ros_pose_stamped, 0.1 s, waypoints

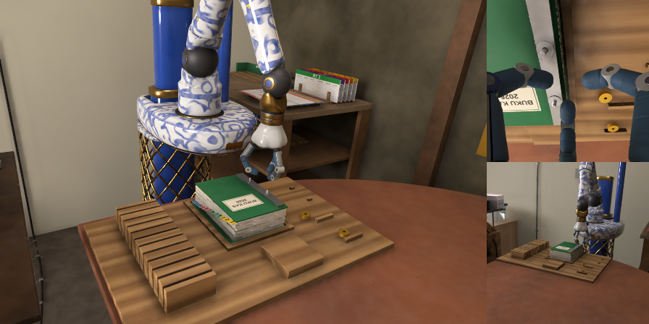R 407 27 114, -2 -2 -100, 57 82 -3, 35, tips 0 -26 132, 22 12 132, -22 13 133. Base. Camera 1111 -516 524, -77 51 -39, 53 84 6
pose: {position: {x: 0.4067, y: 0.0270, z: 0.1137}, orientation: {x: -0.297, y: -0.955, z: 0.012, w: 0.007}}
gripper: {position: 0.0347}
thumb: {thumb_x: 0.0000, thumb_y: -0.0255, thumb_z: 0.1325}
index: {index_x: 0.0216, index_y: 0.0124, index_z: 0.1324}
middle: {middle_x: -0.0222, middle_y: 0.0128, middle_z: 0.1328}
base: {forward: 0.0000, left: 0.0000, turn_left: 0.000}

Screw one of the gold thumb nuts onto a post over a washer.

pose: {position: {x: 0.4557, y: 0.0628, z: 0.1114}, orientation: {x: 0.037, y: -0.999, z: 0.003, w: 0.002}}
gripper: {position: 0.0354}
thumb: {thumb_x: 0.0000, thumb_y: -0.0259, thumb_z: 0.1325}
index: {index_x: 0.0217, index_y: 0.0126, index_z: 0.1323}
middle: {middle_x: -0.0232, middle_y: 0.0137, middle_z: 0.1332}
base: {forward: -0.0007, left: 0.0000, turn_left: 0.000}
